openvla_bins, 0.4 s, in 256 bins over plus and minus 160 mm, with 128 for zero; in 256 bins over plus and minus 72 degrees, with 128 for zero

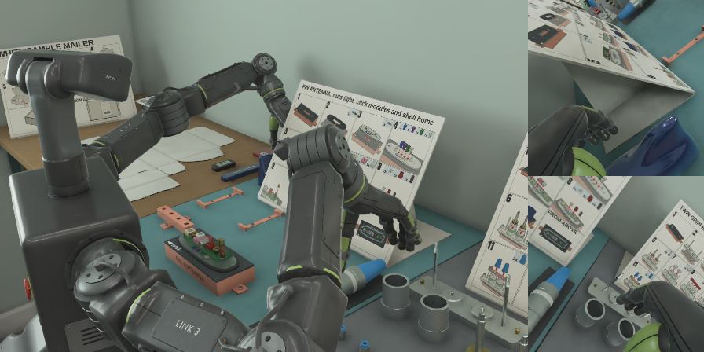R 160 116 939, 6 91 40, 82 -28 50, 96, tips 15 -12 123, 21 106 124, 4 106 125, -13 107 122, -28 104 102. L 57 -63 1578, 6 92 40, -60 -28 75, 82, tips 15 2 125, 21 -95 125, 4 -95 126, -12 -96 122, -27 -96 107. Base. Camera 641, -6 -92 -40

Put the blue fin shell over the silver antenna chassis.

128 128 128 128 128 128 255 128 128 128 128 128 128 128 128 128 128 128 128 128 128 128 128 132 129 128 128 128 217 128 128 128 128 128 128 128 128 128 128 128 128 128 128 128 128 128 128
